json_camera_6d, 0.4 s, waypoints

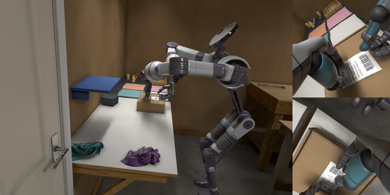R 129 -22 1834, -88 42 21, 46 85 25, 16, tips 20 28 153, 30 65 154, 6 64 154. L 14 -19 1840, -8 94 33, -7 33 -94, 31, tips 22 -32 154, 30 -83 154, 6 -84 154. Base. Camera 1509, 7 -95 -32
{"right": {"position": [0.129, -0.022, 1.834], "rotation": [0.077, -0.315, 0.946, 0.459, 0.853, 0.247], "gripper": 0.016, "thumb": [0.020, 0.028, 0.153], "index": [0.030, 0.065, 0.154], "middle": [0.006, 0.064, 0.154]}, "left": {"position": [0.014, -0.019, 1.840], "rotation": [0.994, 0.100, -0.038, -0.068, 0.326, -0.943], "gripper": 0.031, "thumb": [0.022, -0.032, 0.154], "index": [0.030, -0.083, 0.154], "middle": [0.006, -0.084, 0.154]}, "base": [0.000, 0.000, 0.000]}

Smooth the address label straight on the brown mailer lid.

{"right": {"position": [0.139, -0.025, 1.832], "rotation": [0.078, -0.315, 0.946, 0.460, 0.853, 0.246], "gripper": 0.016, "thumb": [0.020, 0.028, 0.153], "index": [0.030, 0.066, 0.154], "middle": [0.006, 0.064, 0.154]}, "left": {"position": [0.013, -0.015, 1.841], "rotation": [0.994, 0.102, -0.039, -0.071, 0.330, -0.941], "gripper": 0.032, "thumb": [0.018, -0.031, 0.154], "index": [0.030, -0.083, 0.154], "middle": [0.006, -0.083, 0.155]}, "base": [0.000, 0.000, 0.000]}
